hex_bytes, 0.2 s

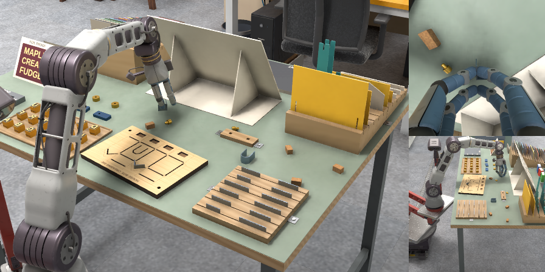R -140 874 1623, 24 97 3, -15 1 99, 0, tips 18 -7 146, 18 7 146, -18 6 146, -18 -5 146. Base. Camera 1758, -1 53 85, 100 3 0

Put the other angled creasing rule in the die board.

7E77FF79C800800800FFF800800800800800800800800800800800800800800800
